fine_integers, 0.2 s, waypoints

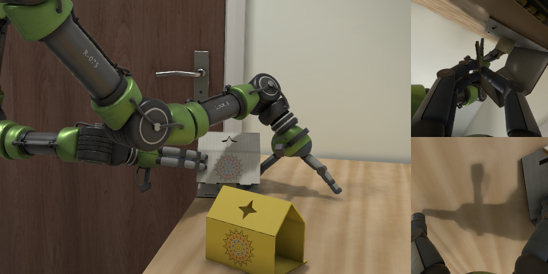R 678 -10 5, 5 -4 -100, -78 62 -6, 126, tips 0 -102 128, 12 102 129, -12 102 128. L 472 36 77, 92 -38 -10, 33 89 -33, 0, tips 0 8 144, 12 -8 147, -12 -3 145. Base. Camera 50 -1377 465, 29 93 -22, 96 -29 2
67797,-968,478,-13528,28016,-860,12610,0,-10153,12781,1151,10181,12884,-1151,10240,12842,47232,3597,7738,449,16978,-5422,0,0,840,14432,1152,-778,14666,-1152,-322,14534,0,0,0

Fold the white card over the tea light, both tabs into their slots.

67795,-1044,76,-13420,27960,-1225,12610,0,-10277,12663,1152,10099,12898,-1151,10080,12935,47063,3226,6273,3258,16472,-2310,0,0,-1708,12920,1152,1797,13249,-1152,1505,13476,10,-2,-2
